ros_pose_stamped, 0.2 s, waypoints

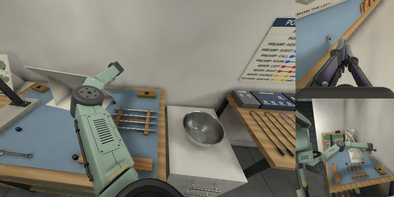R 959 378 84, 37 67 -65, 34 55 76, 0. Base. Camera 240 3 557, 75 3 -66, 3 -100 0
pose: {position: {x: 0.9591, y: 0.3779, z: 0.0841}, orientation: {x: 0.239, y: 0.875, z: 0.408, w: 0.101}}
gripper: {position: 0.0000}
base: {forward: 0.0000, left: 0.0000, turn_left: 0.000}

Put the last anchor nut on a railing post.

pose: {position: {x: 0.9596, y: 0.3929, z: 0.0711}, orientation: {x: 0.202, y: 0.876, z: 0.427, w: 0.098}}
gripper: {position: 0.0004}
base: {forward: 0.0000, left: 0.0002, turn_left: 0.000}
